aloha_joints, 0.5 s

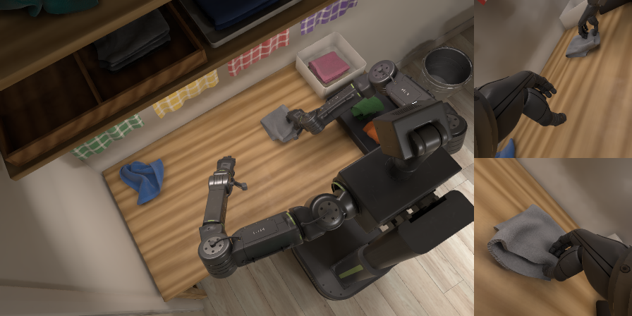R joints 70 16 -115 90 24 -64 105, 505 -7 822, 3 0 -100, 100 2 3, 28, tips 13 23 103, 18 62 105, 3 64 105, -10 63 102, -23 64 92. L joints 105 84 -138 114 -98 19 173, 431 332 931, 6 -4 -100, -82 57 -7, 42, tips 12 -12 104, 18 -67 105, 3 -67 105, -10 -67 102, -23 -69 92. Torso joints 803. Base. Camera -59 452 2288, 36 -11 -93, -52 -85 -10
[1.827, 1.473, -2.401, 1.990, -1.716, 0.325, 3.027, 0.53, 0.012, -0.012, 0.104, 0.018, -0.067, 0.105, 0.003, -0.067, 0.105, -0.010, -0.067, 0.102, -0.023, -0.069, 0.092, 1.219, 0.272, -2.014, 1.566, 0.410, -1.113, 1.830, 0.34, 0.013, 0.023, 0.103, 0.018, 0.062, 0.105, 0.003, 0.064, 0.105, -0.010, 0.063, 0.102, -0.023, 0.064, 0.092, 0.803, 0.000, 0.000, 0.000]

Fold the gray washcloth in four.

[1.828, 1.472, -2.401, 1.989, -1.714, 0.326, 3.026, 0.53, 0.012, -0.012, 0.104, 0.018, -0.067, 0.106, 0.003, -0.067, 0.105, -0.010, -0.068, 0.102, -0.023, -0.069, 0.091, 1.218, 0.265, -2.008, 1.532, 0.428, -1.088, 1.808, 0.00, 0.014, 0.040, 0.099, 0.017, 0.046, 0.102, 0.004, 0.053, 0.104, -0.010, 0.053, 0.102, -0.023, 0.054, 0.092, 0.803, 0.000, 0.000, 0.000]
